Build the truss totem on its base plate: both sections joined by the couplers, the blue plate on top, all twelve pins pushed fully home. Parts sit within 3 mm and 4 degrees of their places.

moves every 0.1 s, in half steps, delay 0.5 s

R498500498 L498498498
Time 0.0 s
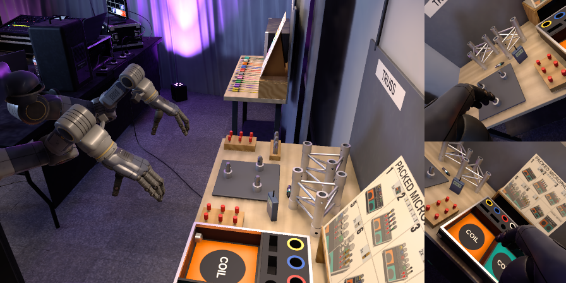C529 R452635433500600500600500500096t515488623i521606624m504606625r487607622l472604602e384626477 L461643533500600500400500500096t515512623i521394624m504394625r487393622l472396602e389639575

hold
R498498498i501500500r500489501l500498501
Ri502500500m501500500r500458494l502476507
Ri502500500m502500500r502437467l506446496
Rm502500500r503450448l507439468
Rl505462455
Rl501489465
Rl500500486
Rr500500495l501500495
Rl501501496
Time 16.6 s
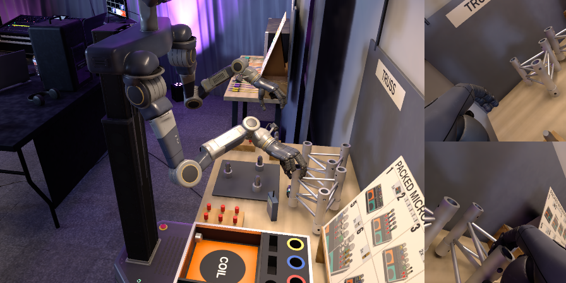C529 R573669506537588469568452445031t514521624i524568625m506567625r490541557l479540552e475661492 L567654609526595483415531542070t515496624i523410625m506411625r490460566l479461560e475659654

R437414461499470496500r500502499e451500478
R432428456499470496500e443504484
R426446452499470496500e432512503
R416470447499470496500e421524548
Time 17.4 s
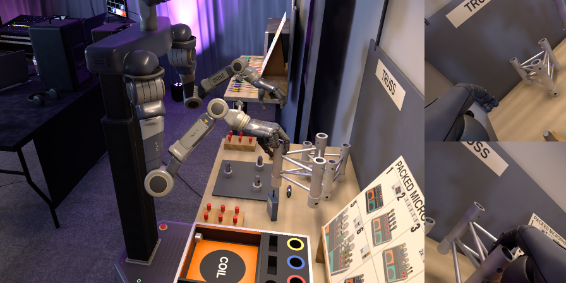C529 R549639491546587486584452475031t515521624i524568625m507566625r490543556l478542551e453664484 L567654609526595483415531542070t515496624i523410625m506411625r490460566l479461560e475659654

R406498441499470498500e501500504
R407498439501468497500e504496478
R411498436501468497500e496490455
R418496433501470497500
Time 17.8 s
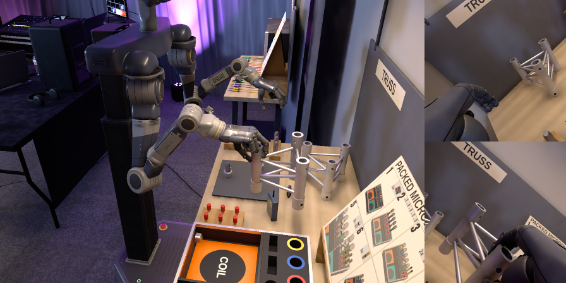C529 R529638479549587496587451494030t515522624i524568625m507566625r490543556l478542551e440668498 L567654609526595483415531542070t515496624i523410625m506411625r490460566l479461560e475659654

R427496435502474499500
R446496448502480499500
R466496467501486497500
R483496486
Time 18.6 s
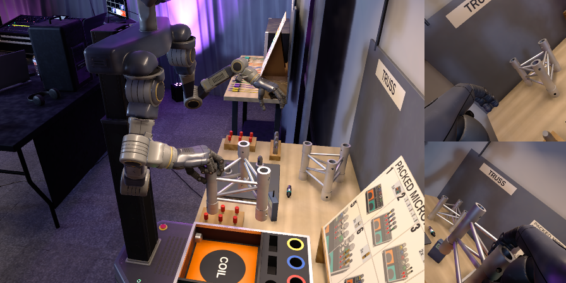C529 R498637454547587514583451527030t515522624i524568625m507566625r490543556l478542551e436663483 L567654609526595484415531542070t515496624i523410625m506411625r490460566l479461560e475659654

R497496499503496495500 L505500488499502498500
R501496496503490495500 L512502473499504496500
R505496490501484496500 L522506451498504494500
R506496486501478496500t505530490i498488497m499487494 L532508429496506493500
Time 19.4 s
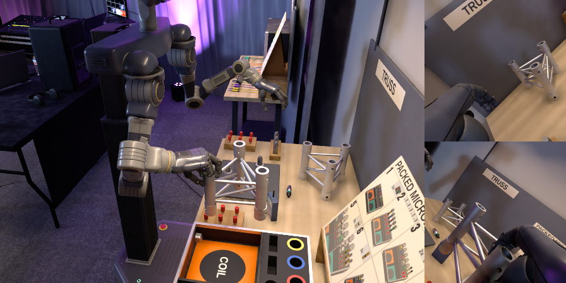C529 R498638453546587519580450533030t515522624i524568625m507566625r490543556l478542551e436661480 L570654603528594482416533544070t515496624i523410625m506411625r490460566l479461560e478659653

Rt501530491 L543510411494508489500
L541510412494508489500
L539508417494508489500
R497494503501500497500 L537508423497508490500
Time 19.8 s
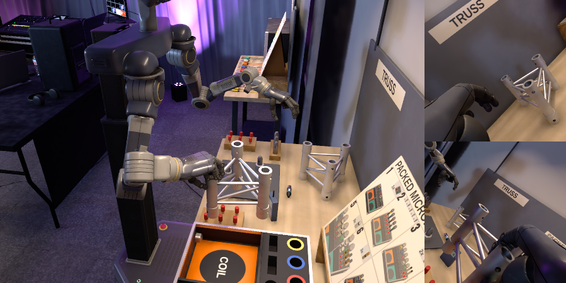C529 R500638450543586528573449546030t518521624i523568625m506565625r490543556l478542551e437657472 L580657583533592477422540548070t515496624i523410625m506411625r490460566l479461560e490658650

L529506445498506492500
Rt500530490i499488497m499489495 L516502465496502495500
L507498487497500497500
hold
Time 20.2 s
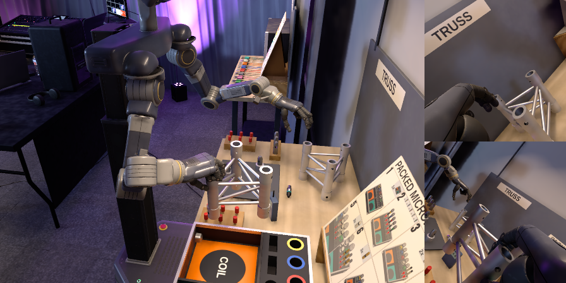C529 R500638449542586529572449547030t517521624i523568625m506565625r490543556l478542551e437656471 L590659561538588472429547552070t515496624i523410625m506411625r490460566l479461560e502656643

L499498504
hold
hold
hold
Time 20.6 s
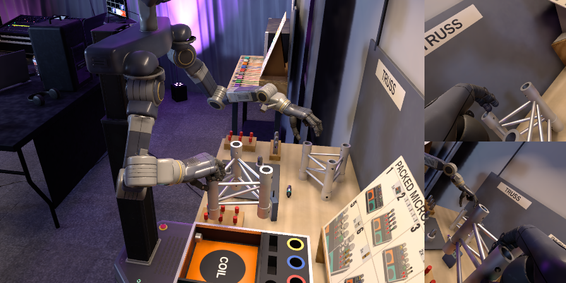C529 R500638449542586529572449548030t516522624i524568625m505565625r490543556l478542551e437656471 L594660553539587470431550553070t515496624i523410625m506411625r490460566l479461560e507654639

R497494505
L498500507
R497496505
hold
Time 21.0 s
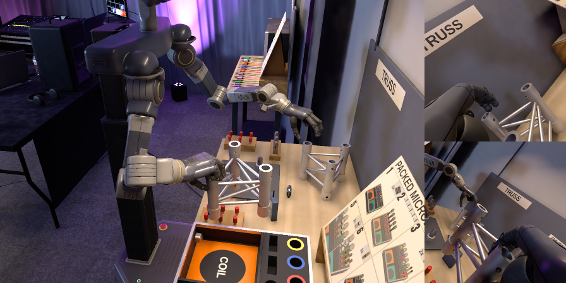C529 R500638449542586529572449548030t515522624i524568625m505565625r490543556l478542551e437656471 L594660553540587470431550552070t515496624i523410625m506411625r490460566l479461560e507654639

hold
hold
L498510501t500493500i500505500m500505500
L498526501
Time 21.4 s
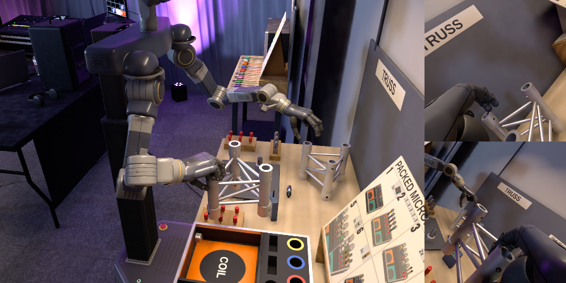C529 R500638450542586529572449548030t515522624i524568625m505565625r490543556l478542551e437656471 L594660554540587470431550552070t515496624i523410625m506411625r490460566l479461560e507654639

L498540501t500494500m500505500e489506499
L498546501t500495500i500505500m500505500e489508499
L499548503t500495500i500505500m501505500
L499546503i500505500m501505500
Rt501530490 L499538503t500496500i500505500m500505500
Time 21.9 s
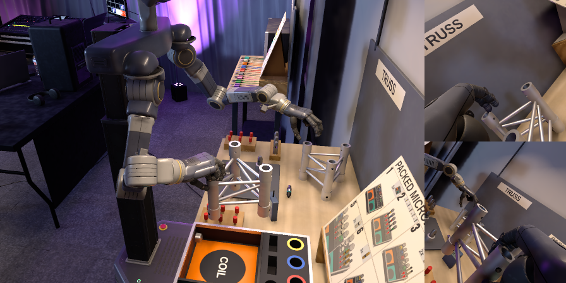C529 R500638450542586529572449548030t515522624i524568625m505565625r490543556l478542551e437656471 L594662554540587470431550552064t515493624i523413625m506413625r490460566l479461560e506655639

L499528503t500496500i500505500m500505500
L497514503i500505500m500505500
Lt500496500i500505500m500505500
Li500505500m500505500
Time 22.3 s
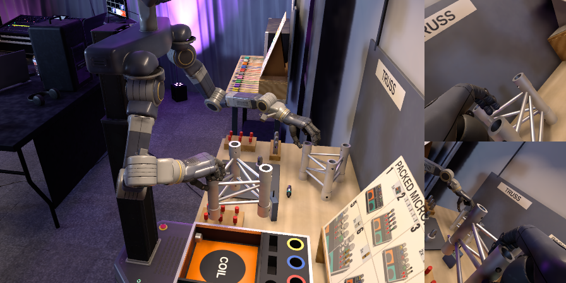C529 R500638450542586529572449548030t515522624i524568625m505565625r490543556l478542551e437656471 L594672553540587470431550552052t515486624i523419625m506420625r490460566l479461560e503657638

Lt500501500i500505500m500505500
Li501500500m500505500
Li500499500m500506500
Lt500493499i500504499m500502499r500500499
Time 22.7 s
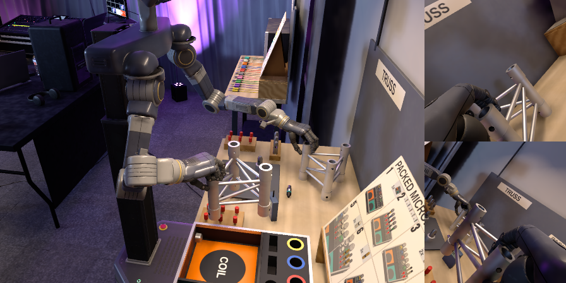C529 R500638450542586529572449548030t514522624i524568625m505566625r490543556l478542551e437656471 L594678553540587470431550552042t515482624i523425626m506426625r490460566l479461560e501658638

Lt501482497i499510498m499507497r500500497l500500498
Lt501478496i499512498m499509496l501500497
Li499509498r500500497
Lt502479496i499510498m500510496r500500497l501499497
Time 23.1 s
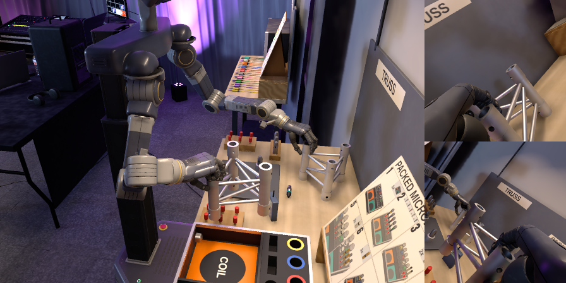C529 R500638450542586529572449548030t513522624i524568625m505566625r490543556l478542551e437656471 L594677553540587470431550552038t515483624i524427626m506432626r490460566l479461560e502658638

Lr500500497
Rt504530490m500487494 Lt502480495r500500497l500500498
L498496501r500500497l500500498
hold
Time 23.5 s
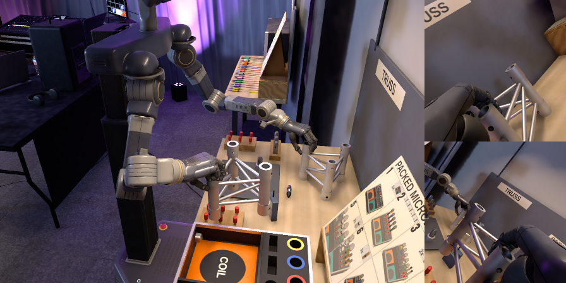C529 R500638450542586529572449548030t513522624i524568625m505566625r490543556l478542551e437656471 L594678553539587470431549553033t515480624i524431625m506433625r490460563l479461557e502658638

L497496503r500499497l500499498
hold
hold
Lr500499499l500499498
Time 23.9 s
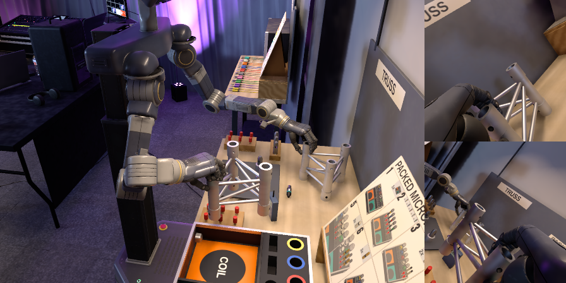C529 R500638450542586529572449548030t514522624i524568625m505566625r490543556l478542551e437656471 L595678553539587470431549553032t515479624i524431625m506433625r490460560l479460554e502658638

L497494503t502478495i498510498m500511496
L497488503t502475493i498512497m500512495r500498499
L497478503t503472492i498513497m499513495
L497462503499504496500t503470491m499513494
Rt505530490 L493450504497508497500
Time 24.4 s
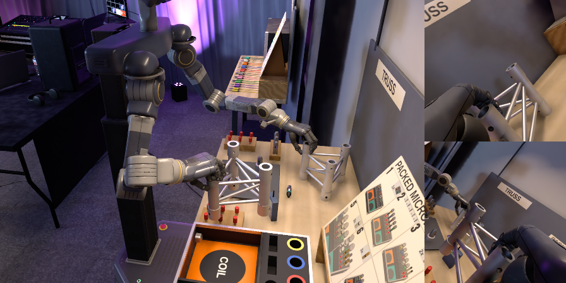C529 R500638450542586529572449548030t514522624i524568625m505566625r490543556l478542551e437656471 L594678553539587470431549553032t515479624i524431625m506433625r490459557l478459552e502658638

L486446509496518495500
L480450510496526495500
L474456512497532497500
R497494503 L473460513497536499500
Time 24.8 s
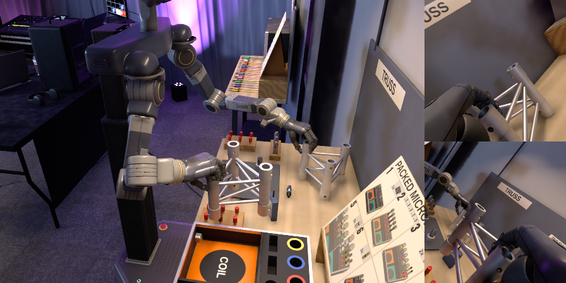C529 R500638450542586529572449548030t514522624i524568625m505566625r490543556l478542551e437656471 L594673553538587470432548555031t515480624i523432625m506434625r490458556l478458551e503657639

L473460515497538499500
L473460513497538499500
L473460513497538499500
L472458511496540499500
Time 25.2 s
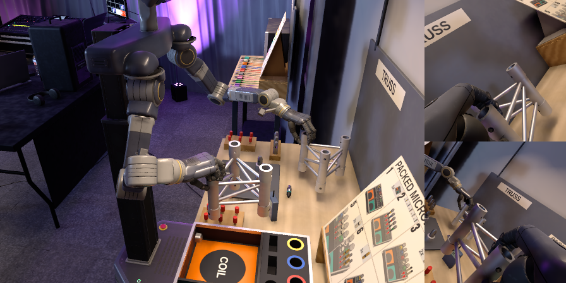C529 R500638450542586529572449548030t516522624i524568625m505565625r490543556l478542551e437656471 L590665554533587464442549565031t515479624i523432625m506434625r490458556l478458551e509648649

L472460511496540499500
L469464510496538499500
Rt502530490 L466472511496538499500e512492492
L462480514496538499500e512492492
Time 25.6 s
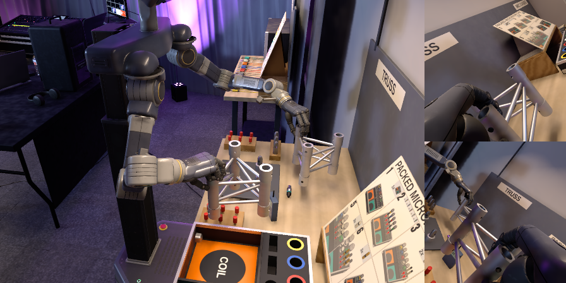C529 R500638450542586529572449548030t516522624i524568625m505565625r490543556l478542551e437656471 L585657557521588457463548579031t515479624i523432625m506434625r490458556l478458551e514637657

L461488514496538499500e512494490
L458494513496538499500e513496489
L457496516496538501500e513494489
L457494516496538501500
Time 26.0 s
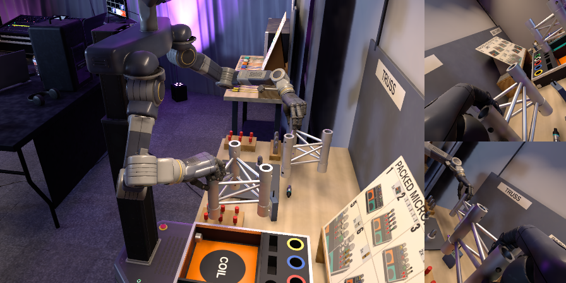C529 R500638450542586529572449548030t516522624i524568625m505565625r490543556l478542551e437656471 L578651558508587452487549587031t515479624i523433625m506434625r490458556l478458551e517635656

L456494514496538501500
L456496514498538501500
L458496513498538501500
L458496513496538501500
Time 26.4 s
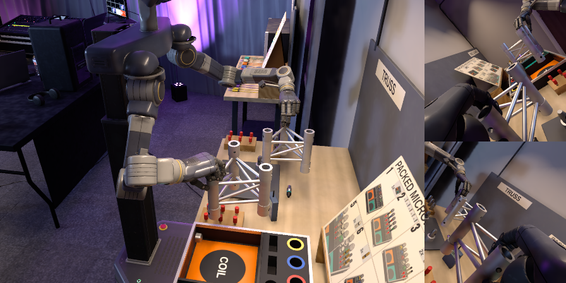C529 R500638450542586529572449548030t515522624i524568625m505565625r490543556l478542551e437656471 L569650561494587452513549586031t515479624i523433625m506434625r490458556l478458551e520633655

L458496513497536503500e519488481
L462498512499534503500e518486484
L471502509498526501500e514492485
L482506508497516503500e507500487
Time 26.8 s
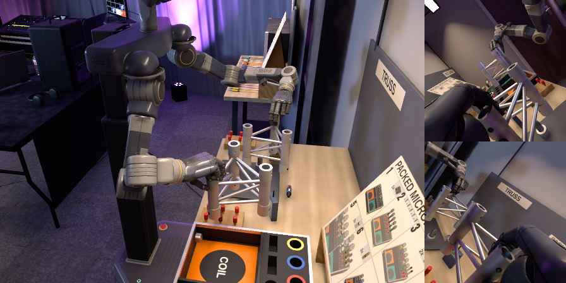C529 R500638450542586529572449548030t515522624i524568625m505565625r490543556l478542551e437656471 L559650564480587456537549579031t515479624i523433625m506434625r490458556l478458551e523632651

L489508506497508503500e501504491
L495510504e500506494
L497508503497500503500e499506496
L499504503t505470491m499513495
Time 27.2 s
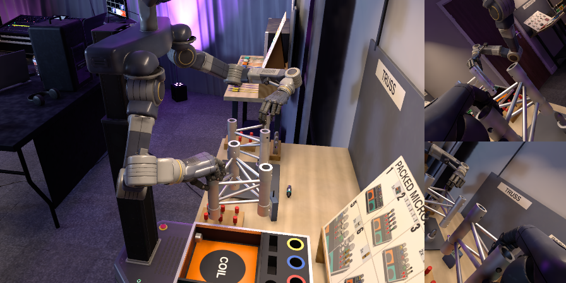C529 R500638450542586529572449548030t515522624i524568625m505565625r490543556l478542551e437656471 L552651566470588462556548568031t514479624i523433625m506434625r490458556l478458551e526629648

hold
L497498503497500503500
L497496503
hold
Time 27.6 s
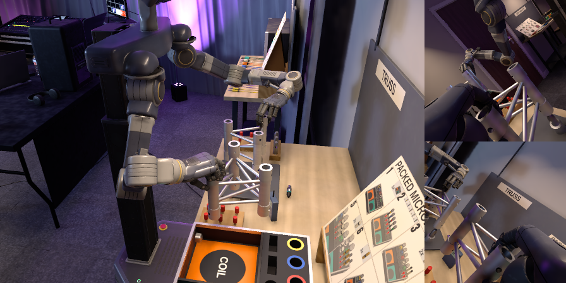C529 R500638450542586529572449548030t515522624i524568625m505565625r490543556l478542551e437656471 L550653566468587463558549565031t514479624i523433625m506434625r490458556l478458551e526630648

hold
L495498504499498503500
L495502504
L495506504498496501500
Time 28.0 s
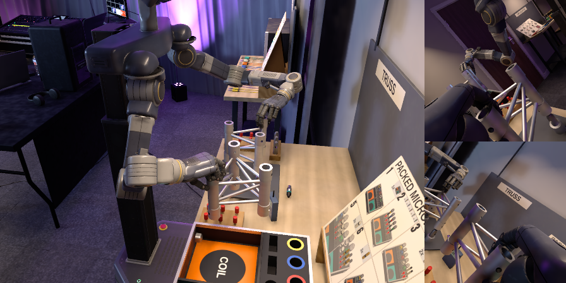C529 R500638450542586529572449548030t515522624i524568625m505565625r490543556l478542551e437656471 L550654566467587462557550565031t515480624i523433625m505434625r490458556l478458551e526631647

L495508504
L495510504
L497510503
L499508503
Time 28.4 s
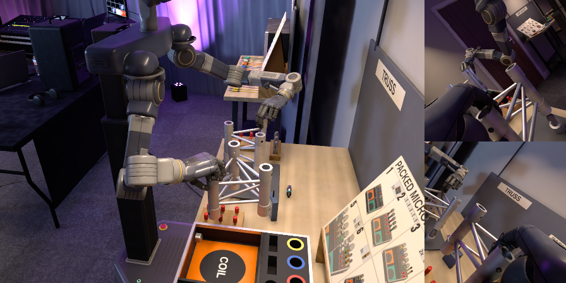C529 R500638450542586529572449548030t515522624i524568625m505565625r490543556l478542551e437656471 L550655566468587463557549566031t516480624i523433625m505434625r490458556l478458551e525631648

L497504503
hold
hold
hold
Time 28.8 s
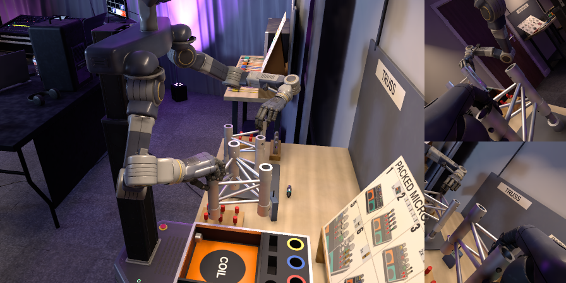C529 R500638450542586529572449548030t515522624i524568625m505565625r490543556l478542551e437656471 L550658566469587462556549567031t516479624i523433625m505434626r490458556l478458551e524633648

L499498504
L502500506495502504500t502470491m500511495
L502504508493502504500
L502504508
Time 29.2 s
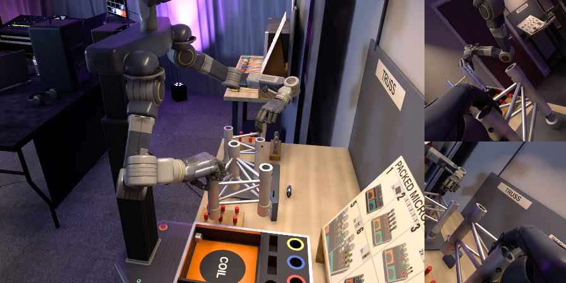C529 R500638450542586529572449548030t515522624i524568625m505565625r490543556l478542551e437656471 L550659566469587463556549567031t516479624i523433625m505434626r490458556l478458551e524633648

L500506506
L497506503
L497508503498502501500
L499508503
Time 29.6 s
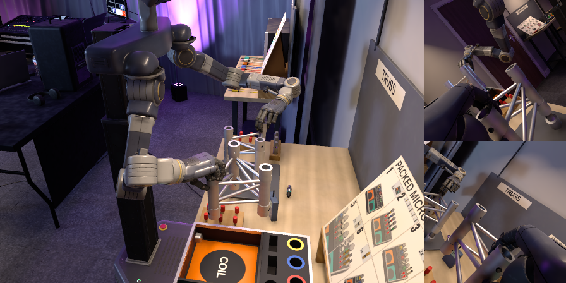C529 R500638450542586529572449548030t515522624i524568625m505565625r490543556l478542551e437656471 L550660567468586462556550566031t515479624i523433625m506434626r490458556l478458551e524634647

L499506503
L497506503
L497508505
L497512505
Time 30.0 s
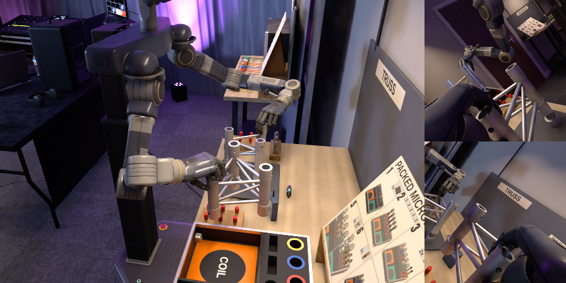C529 R500638450542586529572449548030t515522624i524568625m505565625r490543556l478542551e437656471 L551663567467586462556550565031t515479624i523433625m506434626r490458556l478458551e524634647

L498506501e502496499
L496506499500500500500
L494502500
L494498500500500500500
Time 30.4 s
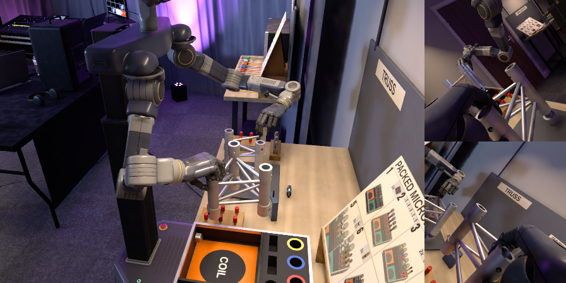C529 R500638450542586529572449548030t515522624i524568625m505565625r490543556l478542551e437656471 L551665567467586462556550565031t515479624i523432625m506434626r490458556l478458551e523635646

L496498501
hold
hold
L497498503500500500500t500485497i499507499m500506498
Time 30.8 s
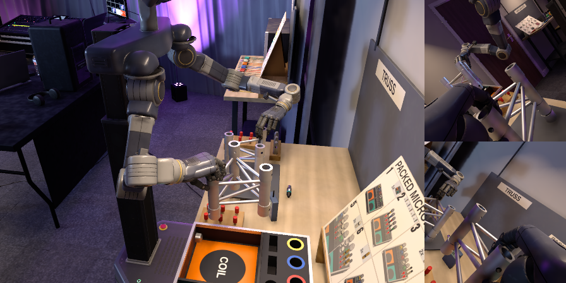C529 R500638450542586529572449548030t515522624i524568625m505565625r490543556l478542551e437656471 L550667567468587463557549566031t515479624i523432625m506434626r490458556l478458551e523635646

Lt500501500i500501500m500501500
Lt500502500i500499500m500499500
Lt500502500i500497500m500497500
Lt500502500i500496500m500496500
L499498503t500506500i500492500m500489499r500501502l500501501
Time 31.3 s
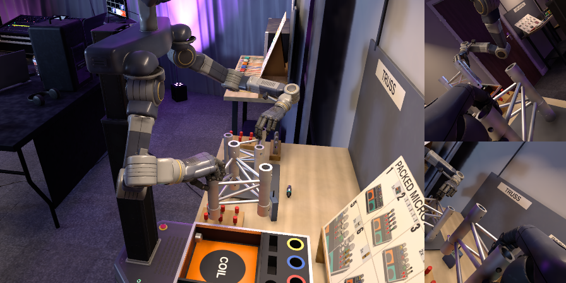C529 R500638450542586529572449548030t515522624i524568625m505565625r490543556l478542551e437656471 L550667566469588463557548567031t515479624i523432625m506434626r490458556l478458551e524635646

L498488501t500512500i500487500m500484499r500503503l501502505
L496476501t500508500m500488499r500502506l500501504
L497460503t500504500r500501504l500501503
L499446504m501499500r500500503l500501504
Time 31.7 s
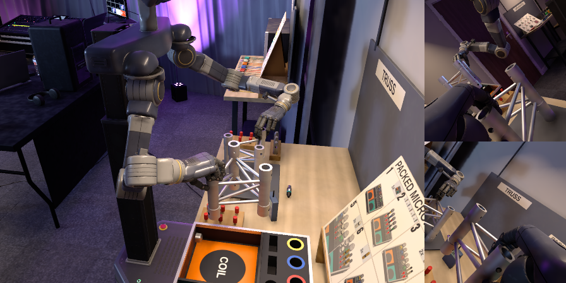C529 R500638450542586529572449548030t515522624i524568625m505565625r490543556l478542551e437656471 L550667566469588464557548567036t515482624i524429625m506431626r490458556l478458551e523635646

L500444506500496500500t500499500r500500502l501501504
L504452511502490499500r500500502e502482518
L508470518504482501500r500500502e492486528
L512488526507474502500r500500502l500500501
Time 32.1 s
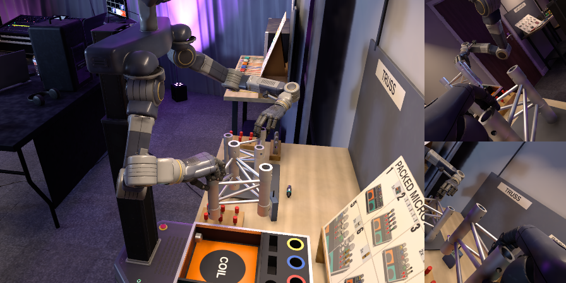C529 R500638450542586529572449548030t515522624i524568625m505565625r490543556l478542551e437656471 L550662566469588463557548567060t515491624i524416626m506416625r490460561l478460555e524634647

Rt502530490 L515500529509468503500
L518506530511466503500r500500502
L518506530511466503500
L518506530511466503500
